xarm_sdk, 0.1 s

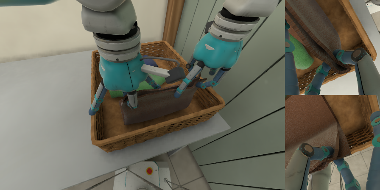R 358 -153 176, 3 0 -100, -83 -56 -3, 0, tips 0 -7 119, 75 0 122, 0 7 120, -75 0 122. L 299 35 176, 3 2 -100, -90 -43 -3, 1, tips 0 10 121, 85 0 118, 0 -5 118, -85 0 118. Base. Head 0 52. Camera 152 0 380, 62 0 -78, 0 -100 0
right.set_servo_cartesian([358.0, -152.7, 176.0, -178.4, -0.8, -55.7])
right.set_gripper_position(3)
right.move_thumb(0.0, -6.7, 119.0)
right.move_index(75.1, 0.0, 122.1)
right.move_middle(0.0, 7.1, 120.0)
right.move_ring(-75.4, 0.0, 122.1)
left.set_servo_cartesian([299.3, 35.3, 175.5, -178.0, 0.3, -64.3])
left.set_gripper_position(6)
left.move_thumb(0.0, 9.5, 121.2)
left.move_index(84.8, 0.0, 117.6)
left.move_middle(0.0, -4.8, 118.0)
left.move_ring(-84.6, 0.0, 117.8)
base.move(0.0, 0.0, 0.0)
head.move(0.0, 51.7)

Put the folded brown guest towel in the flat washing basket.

right.set_servo_cartesian([356.7, -153.1, 166.9, -180.0, -0.3, -55.2])
right.set_gripper_position(0)
right.move_thumb(0.0, 9.3, 107.2)
right.move_index(75.0, 0.0, 121.7)
right.move_middle(0.0, -18.6, 98.8)
right.move_ring(-75.0, 0.0, 122.2)
left.set_servo_cartesian([298.5, 35.3, 167.0, -179.3, 0.5, -60.3])
left.set_gripper_position(0)
left.move_thumb(0.0, -10.1, 106.5)
left.move_index(85.0, 0.0, 117.6)
left.move_middle(0.0, 17.9, 99.9)
left.move_ring(-84.9, 0.0, 117.8)
head.move(0.0, 51.6)
